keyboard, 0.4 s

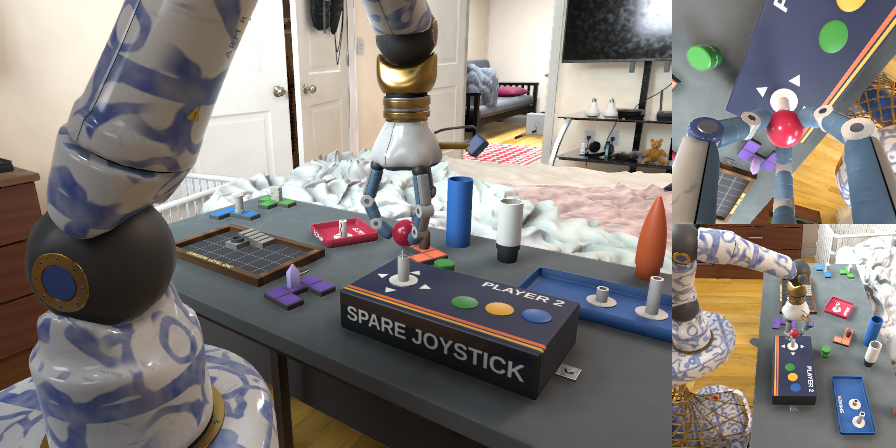R 88 228 665, 0 100 0, -67 0 -75, 32, tips 0 -23 146, 21 12 146, -21 12 146. Base. Camera 367, -1 31 95, 100 4 0

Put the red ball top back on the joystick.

> a2 q3 x15
